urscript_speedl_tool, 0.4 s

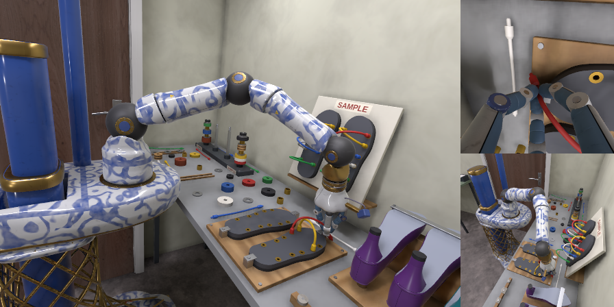R 321 399 644, 16 97 18, -98 17 -6, 2, tips 0 -7 148, 9 6 148, -8 4 148. Base. Camera 451, 3 29 96, 100 -9 0

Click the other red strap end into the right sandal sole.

speedl(in_tool([-0.001, -0.001, -0.007, 0.00, 0.00, 0.00]), a=5)
rq_move(151)
set_thumb([0.000, 0.000, 0.000])
set_index([0.000, 0.000, 0.000])
set_middle([0.000, 0.000, 0.000])
set_base([0.000, 0.000, 0.000])
